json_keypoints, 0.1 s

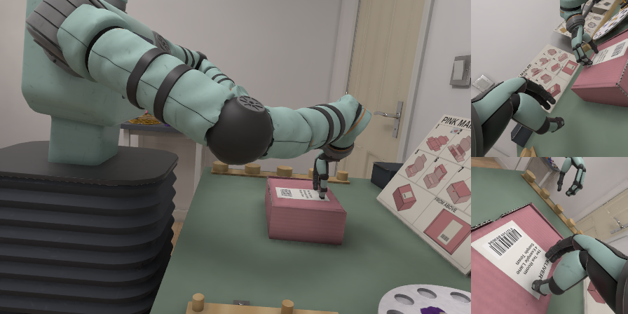R 524 -22 885, 1 2 -100, 7 100 2, 44, tips 12 11 104, 18 68 105, 4 68 105. L 452 215 938, 38 -22 -90, -77 46 -44, 26, tips 12 -20 104, 18 -58 105, 3 -58 105. Base. Camera 324 -799 1117, 0 98 -21, 100 1 8
{"right": {"points": [523.4, -23.7, 1005.3, 522.1, -53.9, 884.7, 526.3, 10.3, 885.8], "thumb": [11.9, 10.6, 104.1], "index": [17.9, 67.6, 105.3], "middle": [3.8, 67.6, 104.9]}, "left": {"points": [406.5, 241.0, 1046.5, 434.0, 225.0, 928.6, 469.3, 204.0, 948.4], "thumb": [12.5, -20.1, 104.1], "index": [17.7, -58.5, 105.1], "middle": [3.0, -58.1, 105.0]}, "base": [0.0, 0.0, 0.000]}

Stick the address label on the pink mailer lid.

{"right": {"points": [521.5, -24.8, 1010.6, 520.1, -54.7, 890.0, 524.4, 9.6, 891.3], "thumb": [12.3, 10.7, 104.2], "index": [17.9, 67.4, 105.3], "middle": [3.8, 67.7, 104.8]}, "left": {"points": [407.7, 241.1, 1045.9, 435.0, 225.1, 927.9, 470.3, 204.1, 947.8], "thumb": [12.5, -20.2, 104.1]}, "base": [0.1, 0.0, 0.000]}
